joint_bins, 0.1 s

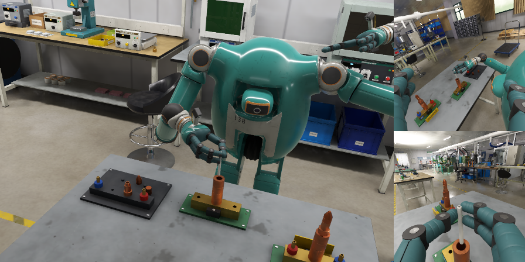R joints 30 20 -6 122 -120 55 -111, 501 -36 198, 57 81 -11, 82 -57 0, 3, tips 0 -9 145, 12 10 147, -12 11 147. L joints 40 75 90 144 -39 93 -64, 132 241 450, 67 -72 -19, -73 -59 -34, 126, tips 0 75 145, 12 -74 147, -12 -74 147. Torso joints 469. Base. Camera 1267 120 681, -85 -25 -47, -31 95 6

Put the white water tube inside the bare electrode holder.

128 127 127 128 127 128 129 0 128 128 128 128 128 128 128 128 128 128 128 128 128 128 128 128 255 128 128 128 128 128 128 128 128 128 128 128 128 128
